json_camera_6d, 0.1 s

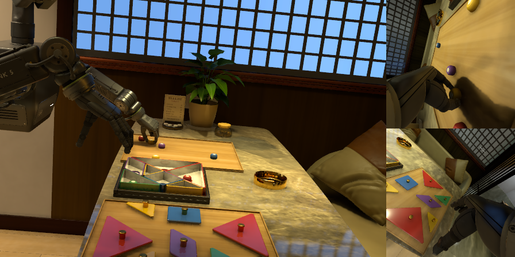R -184 34 970, -10 97 23, 99 9 4, 81, tips 13 -10 103, 18 89 104, 3 90 105, -11 90 102, -24 88 86. L -172 51 1943, 5 79 61, -94 -16 29, 13, tips 12 -20 105, 13 -55 106, 6 -37 59, -8 -34 53, -17 -33 48. Base. Camera 539, 10 -97 -23
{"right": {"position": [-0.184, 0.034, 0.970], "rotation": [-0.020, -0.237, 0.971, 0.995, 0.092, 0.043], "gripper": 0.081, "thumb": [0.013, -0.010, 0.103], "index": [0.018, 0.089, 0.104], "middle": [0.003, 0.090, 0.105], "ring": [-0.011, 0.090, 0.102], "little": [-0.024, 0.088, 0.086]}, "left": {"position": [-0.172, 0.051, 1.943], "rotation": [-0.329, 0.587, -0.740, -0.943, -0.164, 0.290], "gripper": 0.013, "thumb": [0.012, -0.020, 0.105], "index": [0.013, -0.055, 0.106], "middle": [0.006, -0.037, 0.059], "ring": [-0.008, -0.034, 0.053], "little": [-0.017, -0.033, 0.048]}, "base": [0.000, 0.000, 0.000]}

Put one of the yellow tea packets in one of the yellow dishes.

{"right": {"position": [-0.184, 0.034, 0.971], "rotation": [-0.020, -0.238, 0.971, 0.995, 0.093, 0.044], "gripper": 0.081, "thumb": [0.013, -0.010, 0.103], "index": [0.018, 0.089, 0.104], "middle": [0.003, 0.090, 0.105], "ring": [-0.011, 0.090, 0.102], "little": [-0.024, 0.088, 0.086]}, "left": {"position": [-0.172, 0.044, 1.942], "rotation": [-0.330, 0.585, -0.741, -0.943, -0.165, 0.290], "gripper": 0.000, "thumb": [0.014, -0.030, 0.102], "index": [0.014, -0.044, 0.103], "middle": [0.006, -0.037, 0.057], "ring": [-0.008, -0.034, 0.052], "little": [-0.017, -0.033, 0.046]}, "base": [0.000, 0.000, 0.000]}
